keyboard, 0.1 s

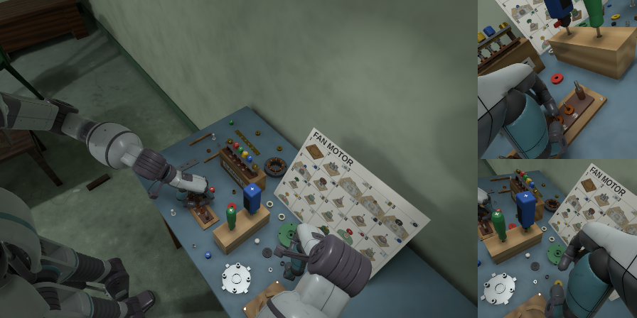R 115 771 279, -29 95 -11, 30 20 93, 15, tips 24 33 133, 26 83 135, 8 54 93. L -165 983 561, 7 99 -14, -98 4 -21, 2, tips 24 -40 133, 27 -71 135, 9 -55 85. Base. Camera 999, -1 79 62, 100 2 0

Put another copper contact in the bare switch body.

L> f1 x2
